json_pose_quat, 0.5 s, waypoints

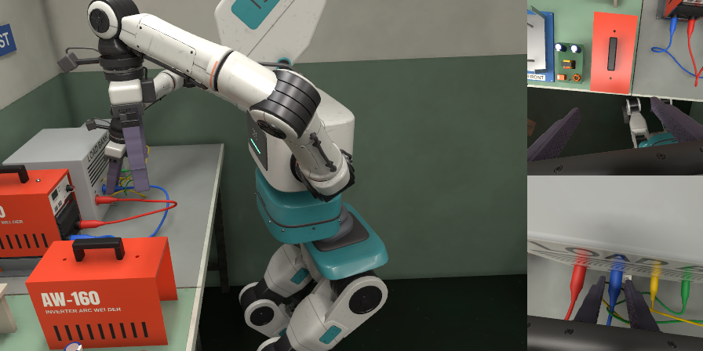R 548 -262 858, 31 -8 -95, -24 -97 1, 35. L 420 250 1145, 0 0 -100, 0 -100 0, 128. Base. Camera 373 995 1484, -21 -86 -46, -97 25 -4
{"right": {"position": [0.548, -0.262, 0.858], "rotation": [0.022, 0.980, -0.116, 0.161], "gripper": 0.035}, "left": {"position": [0.420, 0.250, 1.145], "rotation": [0.000, 1.000, 0.000, 0.002], "gripper": 0.128}, "base": [0.000, 0.000, 0.000]}

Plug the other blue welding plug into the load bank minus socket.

{"right": {"position": [0.497, -0.249, 0.934], "rotation": [0.023, 0.975, -0.116, 0.187], "gripper": 0.060}}
